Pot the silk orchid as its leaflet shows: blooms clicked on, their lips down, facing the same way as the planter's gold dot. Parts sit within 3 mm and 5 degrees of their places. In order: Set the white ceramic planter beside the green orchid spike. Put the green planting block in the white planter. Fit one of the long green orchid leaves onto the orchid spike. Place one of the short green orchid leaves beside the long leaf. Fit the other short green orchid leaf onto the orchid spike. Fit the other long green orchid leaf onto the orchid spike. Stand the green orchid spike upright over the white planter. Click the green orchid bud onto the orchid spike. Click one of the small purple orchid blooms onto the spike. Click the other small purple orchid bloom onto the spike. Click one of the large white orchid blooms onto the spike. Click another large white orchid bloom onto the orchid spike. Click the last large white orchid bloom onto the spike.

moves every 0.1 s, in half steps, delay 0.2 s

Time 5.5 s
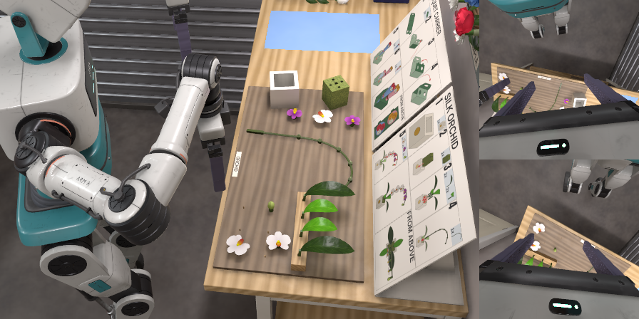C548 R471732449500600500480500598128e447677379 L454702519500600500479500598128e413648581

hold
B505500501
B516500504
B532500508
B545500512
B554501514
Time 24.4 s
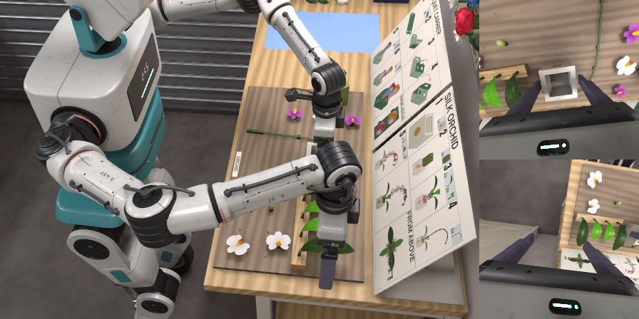C548 R528736392500600500516500599128e454680379 L536771484500600500516500599098e496684545

L503432517500494500476
L511446544500490500500e492466533
L519468571500486500500e492472550
L524490596502480501500
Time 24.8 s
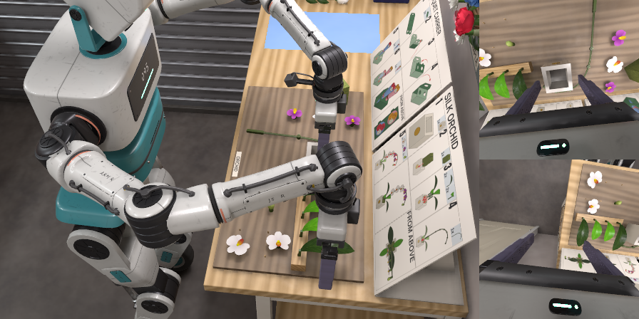C548 R528736392500600500517500599128e454680379 L536758486500600500514500599098e495678548

L527508613502474501500
L528516618500470500500
L529516621500466500500e485504575
L529516621502466501500e483504564
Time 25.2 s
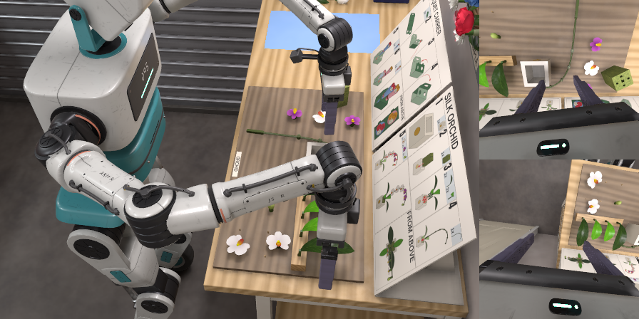C548 R528736392500600500517500599128e454680379 L542755505500600500499500600074e493675562

L529514617502470501500e483508556
L531510615500476500500e483512554
L527506610501482498500e483512549
L520502588503488499500e486508534
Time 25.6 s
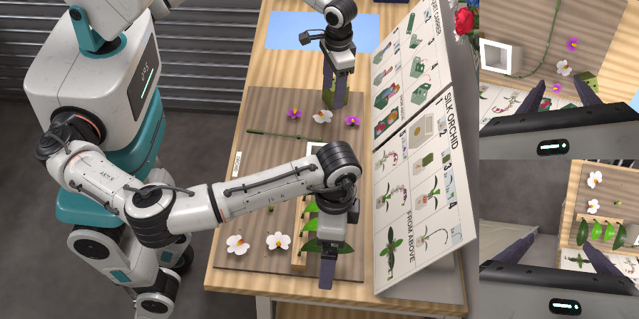C548 R528736392500600500517500599128e454680379 L548759531500600500475500597074e490677577

L514498561500492500500
L509498530
L503500509
hold
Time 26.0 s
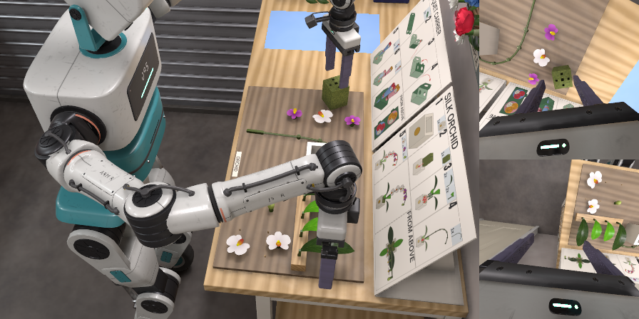C548 R528735392500600500516500599128e454680379 L553759551500600499465501594074e487679585

hold
L500516500503500499500
L501530503
L501536506
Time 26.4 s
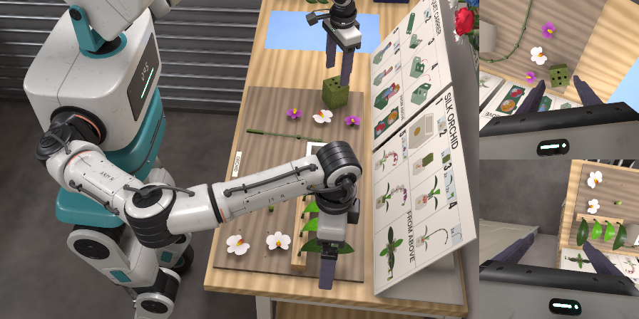C548 R528736392500600500517500599128e454680379 L553759552500600499464501593074e487679586

L502530504
L500524500
L500518500
hold
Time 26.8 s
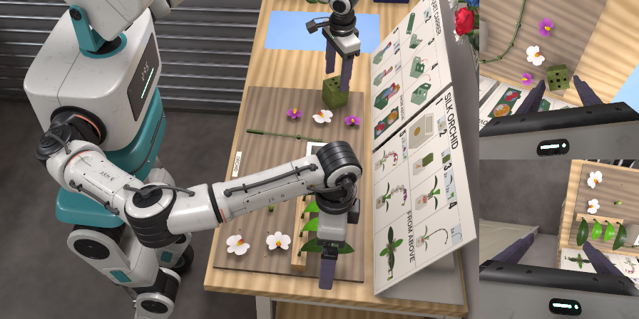C548 R528736392500600500517500599128e454680379 L553766553500600501464500593074e488682586

L500502500
L500500500500500500475
hold
hold
hold
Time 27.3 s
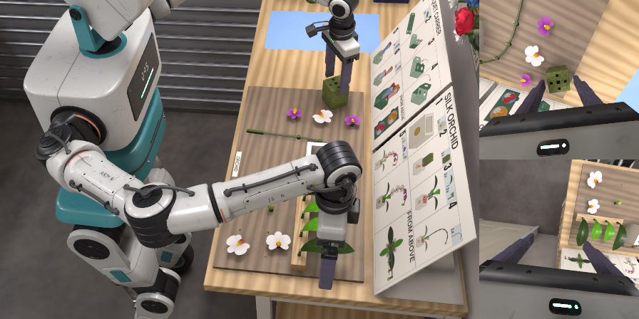C548 R528736392500600500516500599128e454680379 L553768553500600501464500593074e488683586

hold
hold
L500498500
L500488500
L500476500500500500490
